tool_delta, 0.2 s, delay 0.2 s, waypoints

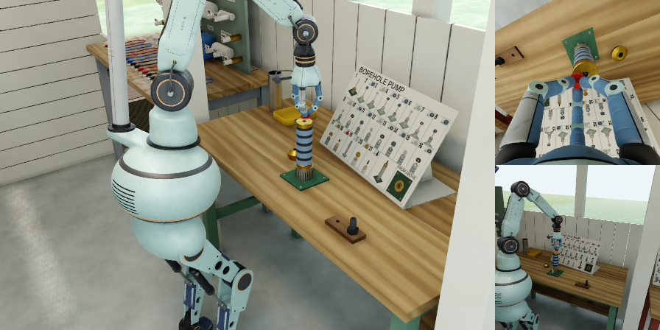R 145 630 1453, 1 100 0, 33 0 94, 8, tips 0 -13 146, 10 6 145, -10 6 145. Base. Camera 880, -3 49 87, 100 6 0

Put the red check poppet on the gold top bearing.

R507513500499500500492t500507497i492496495m508495496 B500500500
